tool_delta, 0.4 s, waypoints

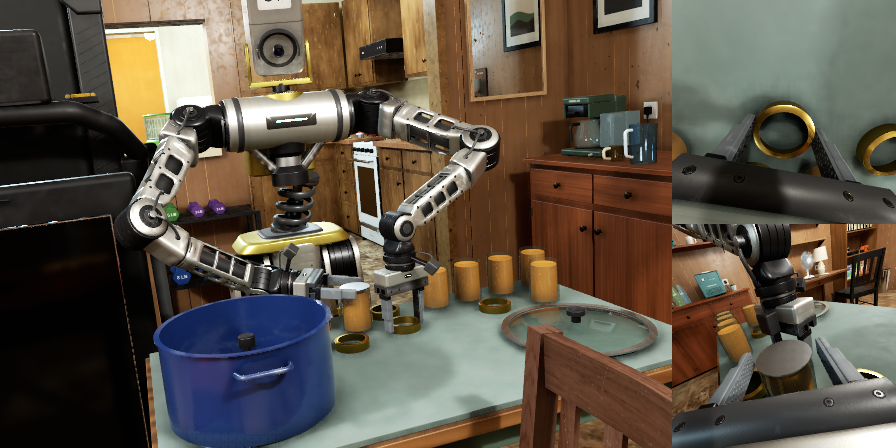R 2 385 1292, 98 10 -16, -16 1 -99, 78. L 104 464 1272, 0 100 0, -84 0 -55, 70. Base. Camera 492, -2 18 98, 100 9 0

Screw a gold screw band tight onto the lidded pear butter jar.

R470500503499492500500 L500500493500500500484
